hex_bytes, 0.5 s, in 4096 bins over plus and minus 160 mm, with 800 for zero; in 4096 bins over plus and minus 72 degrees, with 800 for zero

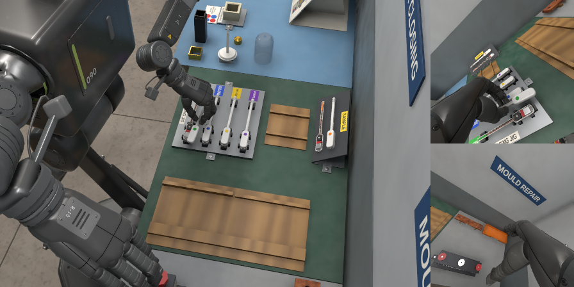R -134 608 273, 0 100 0, 93 0 -35, 96, tips 15 -12 123, 21 106 124, 4 106 125, -13 107 122, -28 104 102. L -46 1049 876, 4 100 -2, -98 4 20, 4, tips 14 -36 124, 23 -55 125, 6 -56 125, -10 -42 58, -21 -41 53. Base. Camera 1102, 0 80 60, 100 0 0

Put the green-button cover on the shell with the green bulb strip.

8008008008008008000008008008008008008008008008008008008008008008006CC9238618048037F3FFF800800800800800800800800800800800800800800800800800800
